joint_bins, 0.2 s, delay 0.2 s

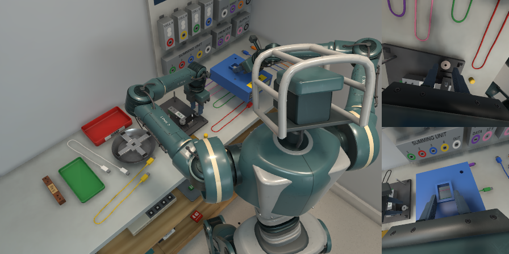R joints 115 34 -115 101 -105 42 49, 585 -73 180, 61 34 -71, 49 -87 1, 41. L joints 102 30 -111 90 -79 76 -5, 503 139 61, 0 0 -100, -87 -49 0, 35. Torso joints 363. Base. Camera -384 357 1003, 64 -14 -76, -23 -97 -2

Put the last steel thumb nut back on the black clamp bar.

128 128 128 129 128 128 128 71 124 127 125 127 126 123 128 80 128 128 128 128
